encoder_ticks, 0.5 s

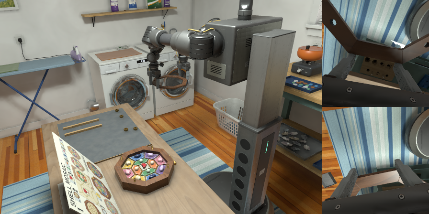R joints 90 0 -122 51 -66 18 -124, 637 -117 133, 0 -3 -100, -100 1 0, 80. L joints 91 5 -124 57 -63 18 -125, 639 156 135, 0 3 -100, -100 1 0, 80. Torso joints 810. Base. Camera -693 995 763, 74 -49 -46, -57 -82 -5
3069,2045,662,2634,1301,2251,638,80,3088,2106,636,2695,1335,2252,631,80,810,0,0,2048

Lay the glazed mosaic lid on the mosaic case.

3070,2044,674,2642,1313,2251,640,80,3090,2112,649,2711,1346,2252,635,80,810,0,0,2162
